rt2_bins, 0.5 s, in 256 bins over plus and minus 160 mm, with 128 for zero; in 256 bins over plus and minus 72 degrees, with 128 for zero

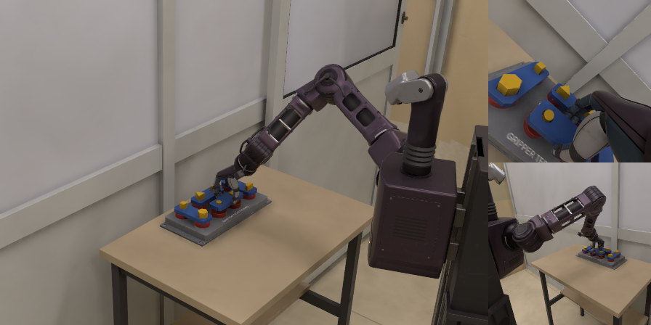R 541 -306 65, -1 -1 -100, 92 -39 -1, 37, tips 13 13 105, 20 62 106, 5 63 105, -8 36 47, -18 35 43. Base. Camera 111 1399 1051, 20 -87 -44, -97 -24 5

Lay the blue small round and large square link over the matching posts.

0 128 128 121 128 128 128 187 128 128 128 128 128 128 128 128 128 128 128 128 128 128 128 128 128 128
